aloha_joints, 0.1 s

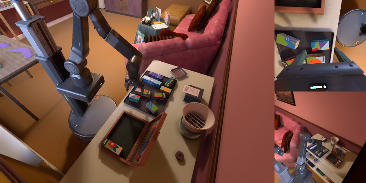R joints -5 34 95 -1 51 98, 510 -27 92, 0 -1 -100, -100 4 0, 96. Torso joints 364. Base. Camera 722 -572 768, -22 62 -76, 94 33 0
[-0.088, 0.587, 1.663, -0.010, 0.894, 1.708, 0.88, 0.364, 0.000, 0.000, 0.000]

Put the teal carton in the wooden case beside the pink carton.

[-0.087, 0.604, 1.669, 0.001, 0.871, 1.701, 0.88, 0.364, 0.000, 0.000, 0.000]
